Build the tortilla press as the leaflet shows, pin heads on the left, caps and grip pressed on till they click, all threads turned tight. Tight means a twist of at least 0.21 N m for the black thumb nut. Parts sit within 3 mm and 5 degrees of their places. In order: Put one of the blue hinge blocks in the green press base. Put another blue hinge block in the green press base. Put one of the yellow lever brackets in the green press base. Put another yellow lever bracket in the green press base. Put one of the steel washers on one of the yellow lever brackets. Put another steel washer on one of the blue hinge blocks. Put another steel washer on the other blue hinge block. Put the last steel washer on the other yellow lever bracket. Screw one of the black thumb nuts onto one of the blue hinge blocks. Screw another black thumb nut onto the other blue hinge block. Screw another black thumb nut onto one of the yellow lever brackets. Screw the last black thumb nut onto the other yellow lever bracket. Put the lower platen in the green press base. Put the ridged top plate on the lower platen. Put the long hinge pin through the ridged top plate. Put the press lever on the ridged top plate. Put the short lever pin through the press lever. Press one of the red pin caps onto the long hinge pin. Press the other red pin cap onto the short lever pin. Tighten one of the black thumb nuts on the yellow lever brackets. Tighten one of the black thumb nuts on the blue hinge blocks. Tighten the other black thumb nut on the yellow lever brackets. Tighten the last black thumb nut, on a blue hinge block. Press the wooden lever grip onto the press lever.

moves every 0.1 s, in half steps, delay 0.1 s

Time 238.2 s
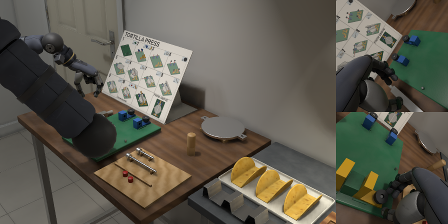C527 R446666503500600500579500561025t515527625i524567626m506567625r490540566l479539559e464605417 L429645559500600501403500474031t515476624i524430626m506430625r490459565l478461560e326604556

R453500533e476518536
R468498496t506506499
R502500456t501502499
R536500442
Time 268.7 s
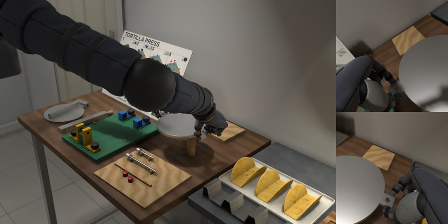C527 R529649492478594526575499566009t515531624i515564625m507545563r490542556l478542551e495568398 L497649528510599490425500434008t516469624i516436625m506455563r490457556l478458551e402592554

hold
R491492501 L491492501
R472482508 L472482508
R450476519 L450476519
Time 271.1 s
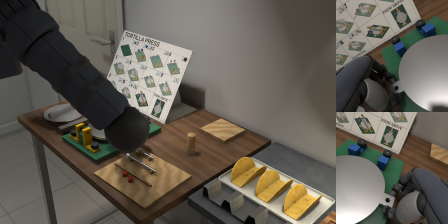C527 R467666519475594524570500571009t515531624i515564625m507545563r490542556l478542551e481600414 L433666553510599490430500429008t516469624i516436625m506455563r490457556l478458551e343594579

L500498500
R500498500 L500500500
R500502500500498500500 L499504497500498500500
R498506499 L497506497
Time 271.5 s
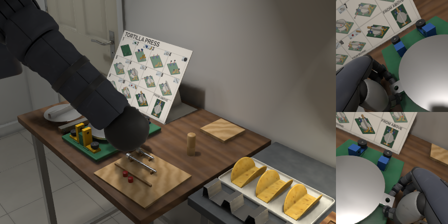C527 R467666519475594524570500571009t515531624i515564625m507545563r490542556l478542551e481600414 L433666553510599490430500429008t516469624i516436625m506455563r490457556l478458551e343594579

R498508499 L497508497
R498508499 L499508497
R500508500 L501508498
R500508500 L500508500
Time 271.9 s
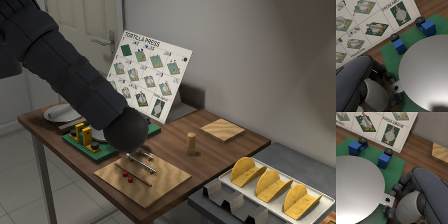C527 R467668519475594523570500572009t514531624i515564625m507545563r490542556l478542551e481600414 L432668553510599490430500428009t516469624i516436625m506455563r490457556l478458551e343595579

R500508500 L500508500
R500506500 L500506500
hold
hold
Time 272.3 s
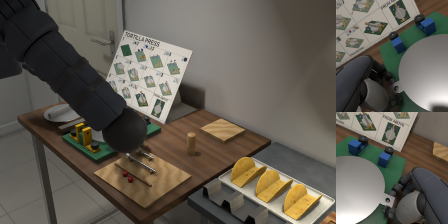C527 R467670519475594524570500572009t515531624i515564625m507545563r490542556l478542551e480601415 L432670553510599490430500428009t516469624i516436625m506455563r490457556l478458551e343596578

L500502500t502487496i501512496
Lt500498500i500502500
Lt500501500i500499500
Lt500503500i500498500
Lt500504500i500497500
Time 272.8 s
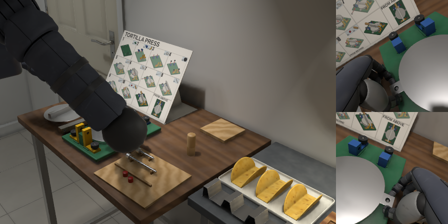C527 R467670519475594523570501572009t515531624i515564625m507545563r490542556l478542551e480601415 L432670552510599490430500428011t516471625i516434626m506455563r490457556l478458551e343596578

L499496502t500504500i500496500
L500472500t501504500i501498500
L500446500t500504500i500499500m500501503r500501502l500501501
L499434502m500500506r500504504l501503503e498472520
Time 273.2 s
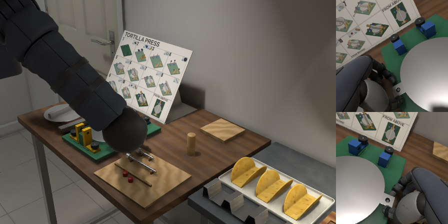C527 R467670519475594523570501572009t515531624i515564625m507545563r490542556l478542551e481601415 L432666552510599490430500428017t516475625i516431625m506455563r490457556l478458551e343596579

L499436502t499501500i499500500m500500506r500501505l500502504
L500460500m500500506r500501503l501502506
L500486500i499499500m500501505r500499505
Ll501500504
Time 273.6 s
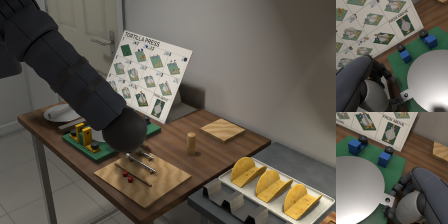C527 R467670519475594523570501572009t515531624i515564625m507545563r490542556l478542551e480601415 L432655552510599490430500428018t516477624i516431625m507456570r490459561l478461556e343591582

Lm500500502l500500502
Lm500500502r500501502l500500501
Lt499504501i500495501m499500505r500501502
Lt499514502i500483502m499499520r500504513l501502506
Lt499526500i501473500m498478542r498489542l501500526
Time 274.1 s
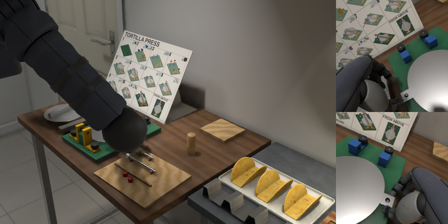C527 R467670519475594523570501572009t515531624i515564625m507545563r490542556l478542551e480601415 L432655553510599490430500428019t515477625i515429626m506457575r490460565l478461559e343591582

Lt500530498i504475499m498445546r496456555l497476546
Lt501523497i503482497m498446531r496435542l492441539
Li505490497m500462509r499451517l492437518
Lt500504499i503495499m500481500r501476501l495460499
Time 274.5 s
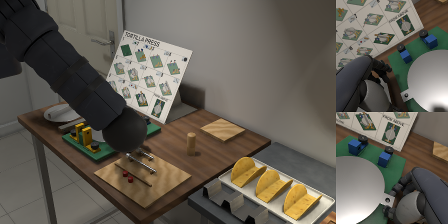C527 R467670519475594523570501572009t515531624i515564625m507545563r490542556l478542551e480601415 L432655553510599490430500428087t515508624i518399626m504413626r487424622l476440606e343591582

Lr501488498l500483494
hold
R500504500t502516495i503485495r500501500 L497500503500502500500t500496501i500508501m500505499r500501499l501504502
R500502500t501505499i501495499 L482500515501510503500t500489501i500516501m500512499r500510499l500510505
